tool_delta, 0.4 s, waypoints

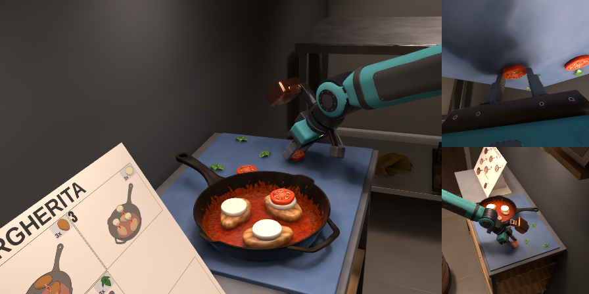R 144 484 931, -36 80 49, -81 0 -59, 44. Camera 518, -4 44 90, 100 8 0

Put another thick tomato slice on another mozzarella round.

R501552437494500492496
